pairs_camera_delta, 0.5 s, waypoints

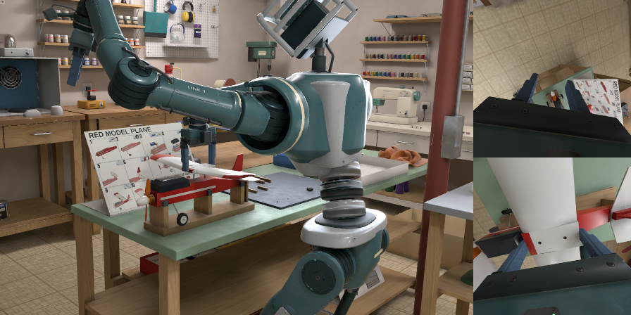R -120 24 1591, -1 98 19, 70 -13 70, 99. L -397 -196 1216, -34 89 32, -17 -39 91, 55. Base. Camera 517, 2 -98 -19

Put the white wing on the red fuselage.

R: position x=+2 y=+6 z=+1 rotation rx=+0.0 ry=-1.1 rz=+0.3 grip=-10 | L: position x=+0 y=+0 z=+0 | base forward=+0 left=+0 turn_left=+0.0
